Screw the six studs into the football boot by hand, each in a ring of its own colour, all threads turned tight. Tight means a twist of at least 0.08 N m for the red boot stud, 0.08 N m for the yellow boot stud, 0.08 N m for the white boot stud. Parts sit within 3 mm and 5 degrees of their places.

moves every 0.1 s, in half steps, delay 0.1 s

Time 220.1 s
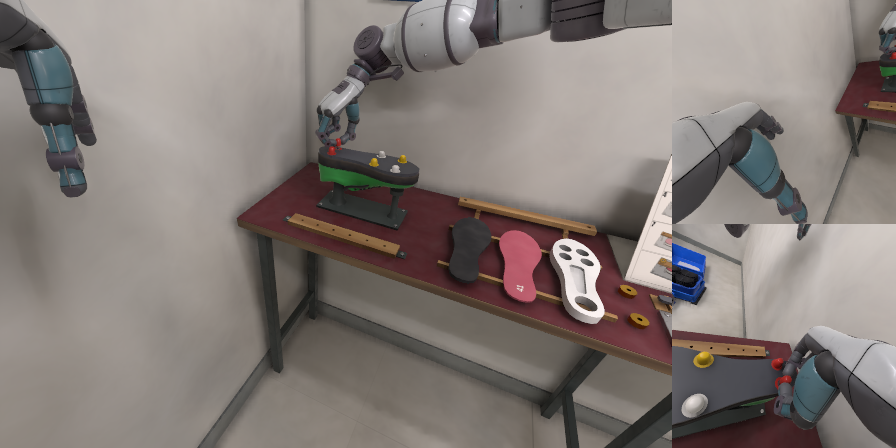C534 R502579459500600500415500447003t524541633i527573634m509556579e601492405 L426536336501600499551499414119t521513652i530370654m506370654e429570243

R501504498
R501508498
R500510500
R500506500
R500506500
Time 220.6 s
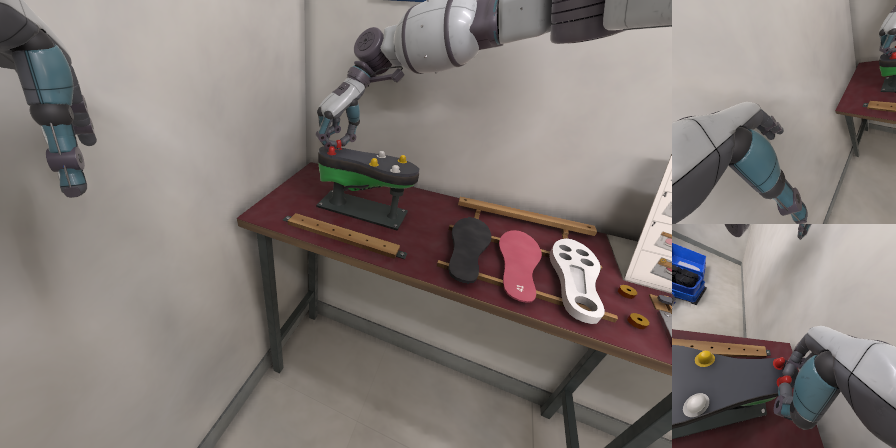C534 R502580459500600500415500447003t524540633i527573634m509556579e601493405 L426536336501600499551499414119t521513652i530370654m506370654e429570243

hold
hold
hold
R502504501501538498500e544480501
R503504503501576498500
R506502502502586501500e583450497
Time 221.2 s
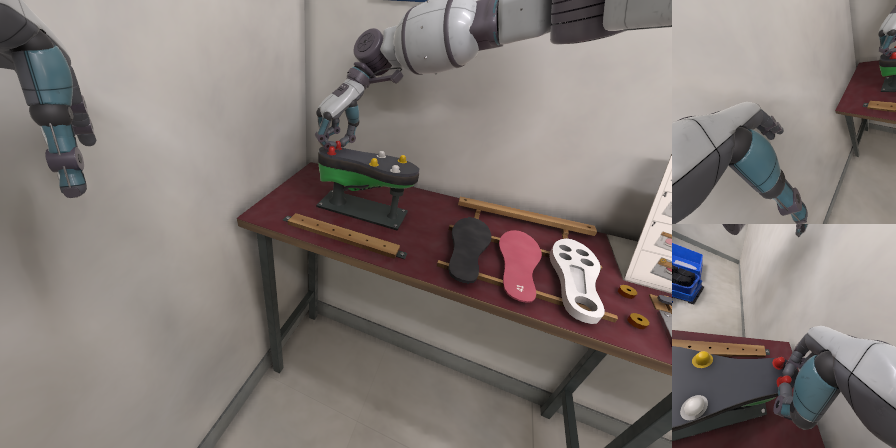C534 R502580459501600500411501455003t524540633i527572633m509556579e603492405 L426537336501600499551499414119t521513652i530370654m506370654e429570243

R504502501500574503500
R503504500502566501500
R502504501502560501500e513428498
R503504500502548501500
R503504500500536500500
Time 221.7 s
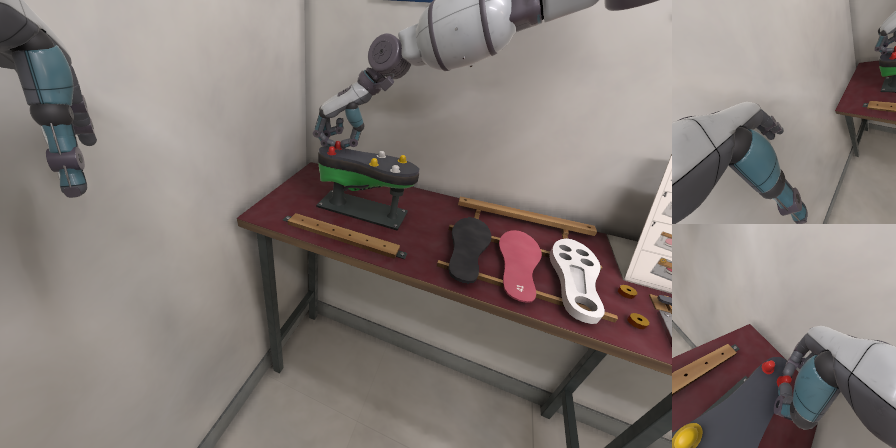C534 R502580459501600500402501518003t524541633i527573634m509556579e616477405 L426536336501600499551499414119t521513652i530370654m506370654e429570244

R500504500500528500500
R500504500500526500500
R500504500501528498500
R502504501501528498500e440424494
R503504500501526498500e453444494
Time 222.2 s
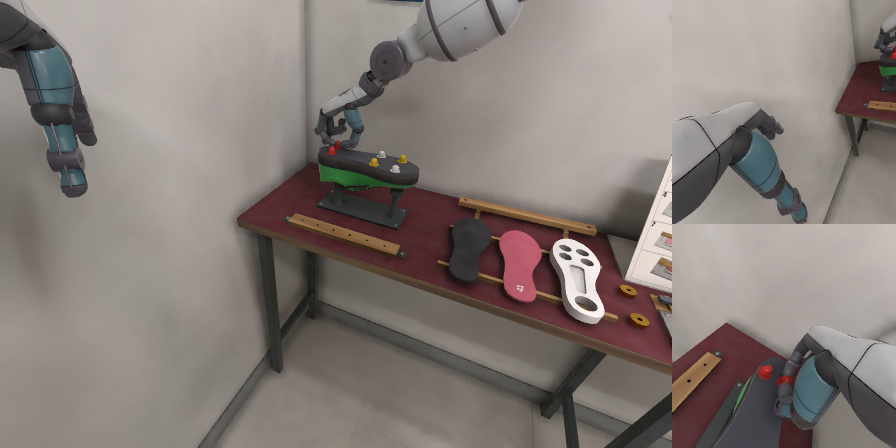C534 R503580459500600499411500545003t524541633i527573633m509556579e609461404 L426536336500600499551499414119t521513652i530370654m506370654e429570243

R503504500501526498500e474470497
R503504500501530498500e496494499
R503506500500536500500e520522504
R502504501500540500500e537546505
R502504501501540498500e539558507
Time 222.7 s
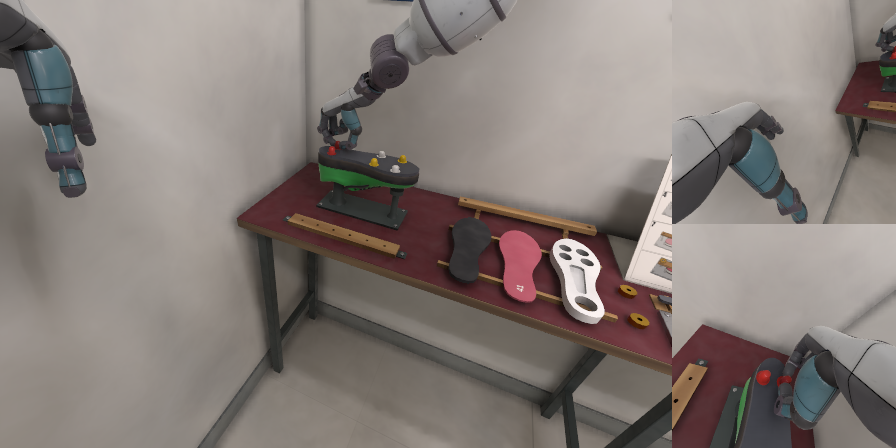C534 R503580459500600499425501566003t524541633i527573634m509556579e605455403 L426536336500600500551499414119t521513652i530370654m506370654e429570243

R502504501501540498500e533556504
R502506501503544500500e522552505
R503504500503562500500
R504504498501582498500
R501504498501568498500e458514504
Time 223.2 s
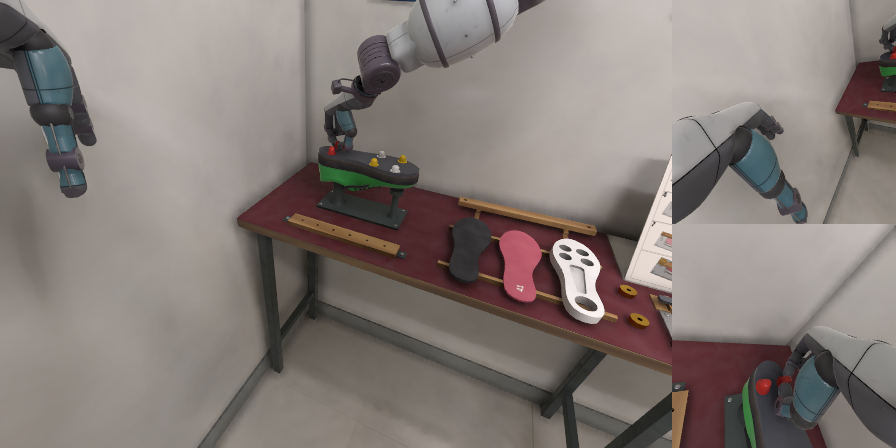C534 R503580459500600499458501591003t524540633i527573634m509556579e611468405 L426536336501600499551499414119t521513652i530370654m506370654e429570244

R500504500501534498500
hold
hold
R502502501i501496499
R502500501t500502500i500498500e507514501
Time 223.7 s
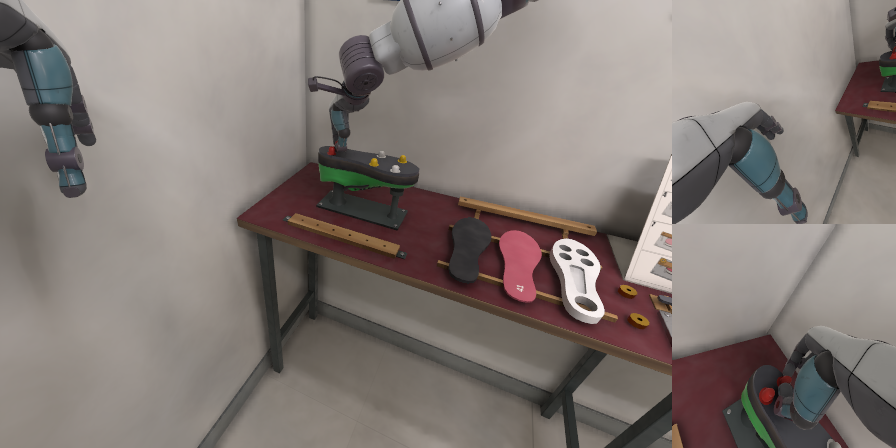C534 R503580458500600500487500599003t524540633i527572634m509556579e605469405 L426536336500600499551499414119t521513652i530370654m506370654e429570243

R499498502t499500500i499500500e513520500
R500498503500494500500t500499500i500501500e517520501
R500498503500462500500e534506497
R497500503500426500500t500499499i500501499
R499496504499418502500i500501500e543486492
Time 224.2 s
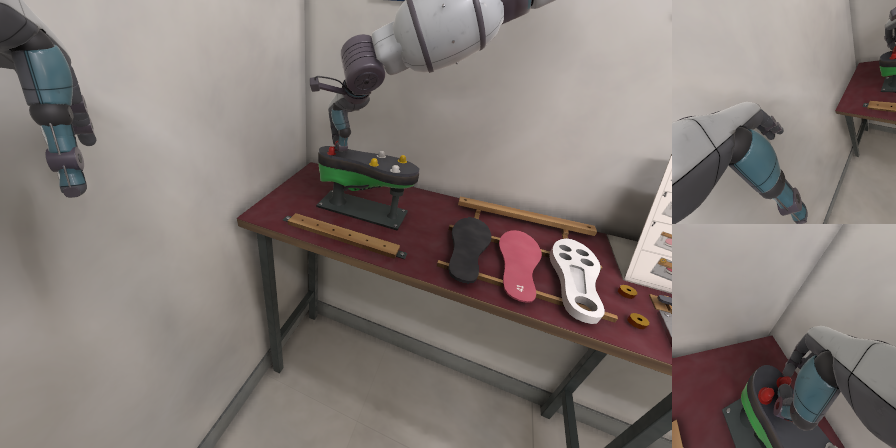C534 R503580458501600499478501597005t524539633i527573634m509556579e609472405 L426537336501600499551499414119t521513652i530370654m506370654e429570244

R500500503499432502500i500501500
R497500503499446502500
R496502499499450502500i499502500m500499505
R497500500499450502500t500501501i499503501m500498509e497484500
R499498502499454502500m500499509
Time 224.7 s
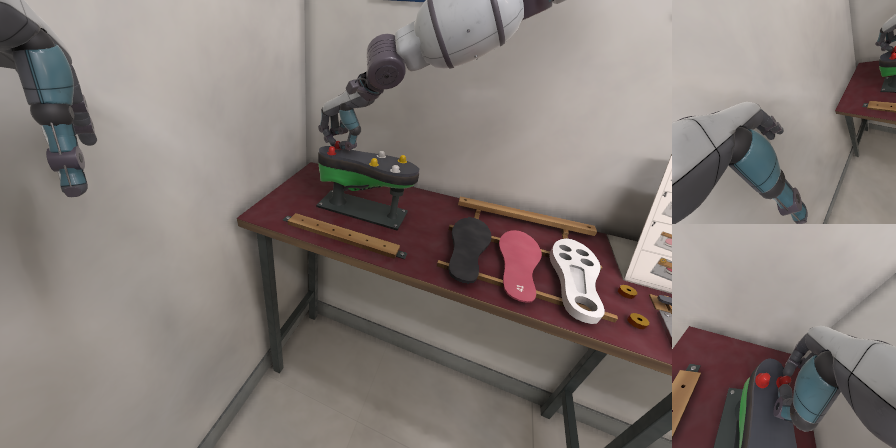C534 R503580459501600500428501569007t524538633i527575634m509556580e615469404 L426536336501600499551499414119t521513652i530370654m506370654e429570243

R497498503499456502500e513530500
R497500500497458500500e527566499
R499502502497458500500t501500499e528580498
R499500502499458502500e522582495
R497500500499452502500e511588493
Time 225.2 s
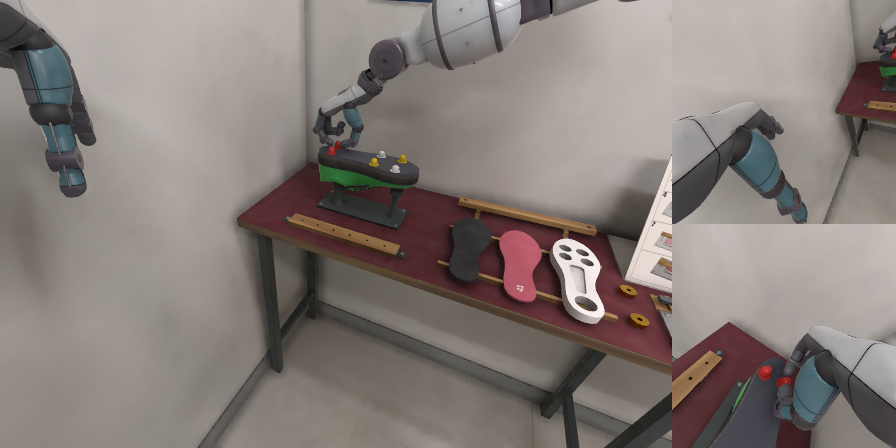C534 R502580459501600500407501536007t524538634i526577635m509555589e619478404 L426536336500600499551499414119t521513652i530370654m506370654e429570244

R497500500499442502500t500501500e495596493
R498502499499436502500e477596493
R498504499500428500500t500503500i500498500m500500504e454592493
R496500499500414500500t499500500i501496500e419588494
R497504497498410499500t500499500i501496500
